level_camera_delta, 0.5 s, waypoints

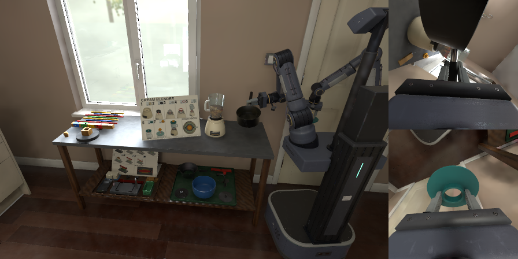R 822 661 1416, 10 97 24, -91 0 41, 55. L 371 556 1398, -97 23 1, -21 -89 -40, 19. Base. Camera 811, 0 48 88, 100 0 0

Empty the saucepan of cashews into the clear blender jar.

R500500500500500500490 L518632484476484512481 B500500500
